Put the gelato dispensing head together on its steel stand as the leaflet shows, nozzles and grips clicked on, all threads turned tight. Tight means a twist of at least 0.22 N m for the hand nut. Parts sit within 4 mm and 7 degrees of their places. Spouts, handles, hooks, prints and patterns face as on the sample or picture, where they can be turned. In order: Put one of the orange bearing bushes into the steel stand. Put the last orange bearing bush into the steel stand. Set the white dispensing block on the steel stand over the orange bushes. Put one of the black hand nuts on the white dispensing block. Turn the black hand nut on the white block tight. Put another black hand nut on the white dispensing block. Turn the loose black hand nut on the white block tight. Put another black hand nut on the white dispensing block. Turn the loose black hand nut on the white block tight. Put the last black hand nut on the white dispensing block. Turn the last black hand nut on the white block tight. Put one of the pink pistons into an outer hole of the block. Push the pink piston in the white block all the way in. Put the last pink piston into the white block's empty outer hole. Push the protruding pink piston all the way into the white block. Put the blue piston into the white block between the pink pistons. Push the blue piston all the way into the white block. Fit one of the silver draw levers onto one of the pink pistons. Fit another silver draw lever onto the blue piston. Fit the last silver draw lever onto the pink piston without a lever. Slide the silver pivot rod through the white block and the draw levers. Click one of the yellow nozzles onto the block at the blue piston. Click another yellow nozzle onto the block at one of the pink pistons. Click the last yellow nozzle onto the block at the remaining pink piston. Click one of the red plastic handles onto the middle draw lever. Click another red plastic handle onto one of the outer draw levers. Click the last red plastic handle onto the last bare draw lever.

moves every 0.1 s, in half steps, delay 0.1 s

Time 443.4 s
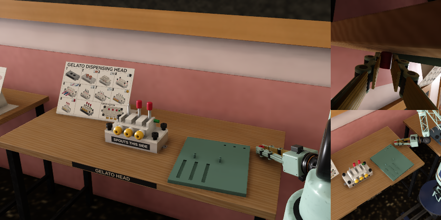C523 R615680569454525585412501452023e678551543

R498414502500498502500
R488392501501494508500
R478382504505488514500
R463382509506480521500
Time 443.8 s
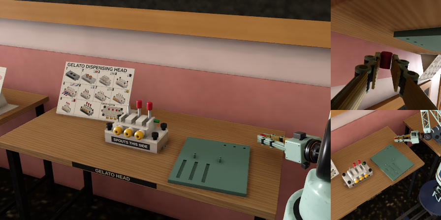C523 R613660569451525584413498450023e674527537

R453386513510470525500
R441392514512460527500
R431398515512450527500
R421410516512438523500
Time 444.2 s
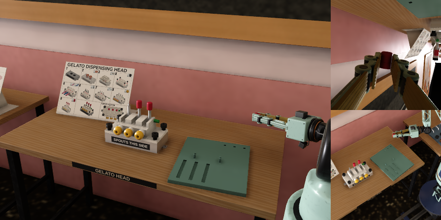C523 R602636572431511571428487432023e669509530

R415422516511430515500
R417438516512426505500
R421448514510426495500
R425458514509430485500
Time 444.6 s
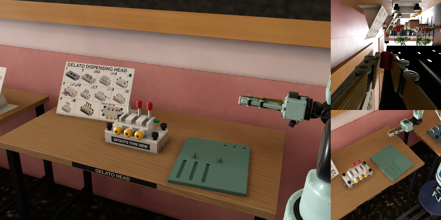C523 R584620575403502526474489404023e654502532

R427462513510434477500
R427464513510440471500
R431468513511442465500
R431470513509446459500
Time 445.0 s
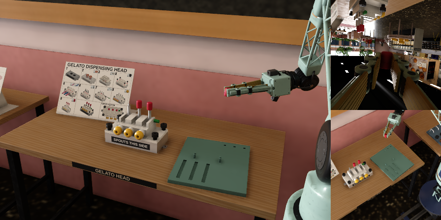C523 R569612578405522476524495403023e631495534

R431470515509448455500
R429474513512452451500
R429476513512456449500
R431478511514460447500
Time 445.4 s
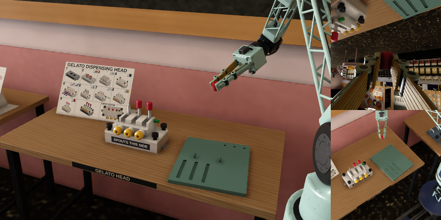C523 R554606581435554446556486419023e604488532

R433480513516464445500
R435482513518470445500
R435484513520472445500
R435486511522474444500
